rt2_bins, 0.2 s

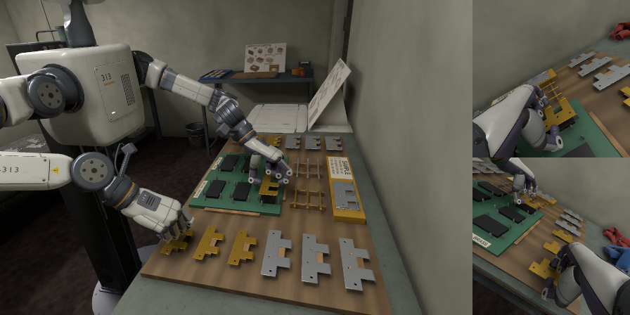R 399 -293 885, -2 24 -97, 100 5 -1, 13, tips 17 27 107, 17 67 108, 6 44 74, -10 40 66, -21 39 60. L 600 -101 899, 9 -25 -96, -99 7 -11, 28, tips 17 -18 107, 16 -76 108, 6 -45 62, -10 -43 56, -22 -42 51. Base. Camera 669 -704 1296, -23 86 -45, 97 22 -6

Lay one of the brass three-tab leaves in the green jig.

0 128 128 128 128 128 128 220 128 128 128 128 128 128 128 128 128 128 128 128 128 128 128 127 128 121 128 126 128 222 128 128 128 128 128 128 128 128 128 128 128 128 128 128 128 128 128 128
